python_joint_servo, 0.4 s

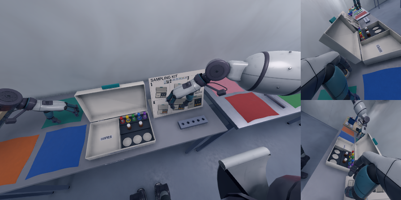R joints 117 83 -117 133 103 -48 -34, 426 -254 215, 0 0 -100, 25 97 -1, 34, tips 21 31 153, 30 85 155, 5 85 155. L joints 109 76 -119 101 122 -46 -65, 572 414 115, 0 2 -100, -34 94 2, 78, tips 21 -9 153, 30 -107 154, 6 -107 154. Torso joints 548. Base. Head -14 50. Camera 130 -18 673, 62 -16 -77, -24 -97 0
right.servo_j([2.041, 1.448, -2.048, 2.324, 1.798, -0.831, -0.596])
right.gripper.move(0.034)
right.move_thumb(0.021, 0.031, 0.153)
right.move_index(0.030, 0.085, 0.155)
right.move_middle(0.005, 0.085, 0.155)
left.servo_j([1.894, 1.322, -2.085, 1.763, 2.130, -0.801, -1.135])
left.gripper.move(0.078)
left.move_thumb(0.021, -0.009, 0.153)
left.move_index(0.030, -0.107, 0.154)
left.move_middle(0.006, -0.107, 0.154)
torso.move(0.548)
base.move(0.000, 0.000, 0.000)
head.move(-0.244, 0.873)

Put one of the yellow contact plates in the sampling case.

right.servo_j([2.039, 1.446, -2.049, 2.322, 1.800, -0.830, -0.598])
left.servo_j([1.832, 1.155, -2.053, 1.569, 2.225, -0.793, -1.194])
head.move(-0.245, 0.873)
